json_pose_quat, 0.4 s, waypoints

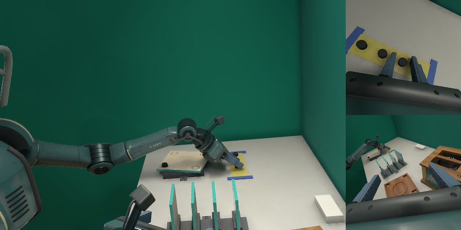R 435 -337 232, 63 72 -29, 74 -67 -5, 110. L 747 295 20, 74 -4 -67, -3 -100 3, 32. Base. Camera 358 -950 625, 15 94 -31, 98 -19 -11
{"right": {"position": [0.435, -0.337, 0.232], "rotation": [0.260, -0.739, -0.311, -0.538], "gripper": 0.110}, "left": {"position": [0.747, 0.295, 0.020], "rotation": [0.018, 0.914, -0.010, 0.406], "gripper": 0.032}, "base": [0.000, 0.000, 0.000]}

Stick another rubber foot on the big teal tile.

{"left": {"position": [0.747, 0.295, 0.021], "rotation": [0.016, 0.914, -0.006, 0.406], "gripper": 0.000}}
